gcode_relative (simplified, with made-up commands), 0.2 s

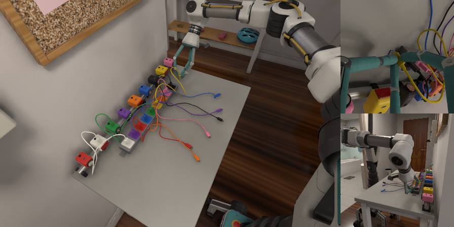R 604 -466 53, 4 61 -79, 5 79 61, 6, tips 0 -6 196, 10 7 198, -10 0 197. Base. Camera 277 201 681, 32 -53 -79, -88 -47 -4

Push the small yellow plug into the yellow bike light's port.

G91 G1 X5.0 Y8.9 Z-2.7 A2.9 B0.0 C1.6 S0.0
M100 (thumb) 0.0 -1.3 0.5
